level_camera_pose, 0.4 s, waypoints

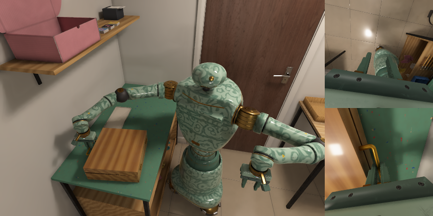R -466 881 779, 1 100 1, -100 0 8, 10. L 376 803 468, 0 100 0, -96 0 27, 41. Base. Camera 1750, -1 60 80, 100 2 0
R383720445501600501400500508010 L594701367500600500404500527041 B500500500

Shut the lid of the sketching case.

R383722445500600501400500508000
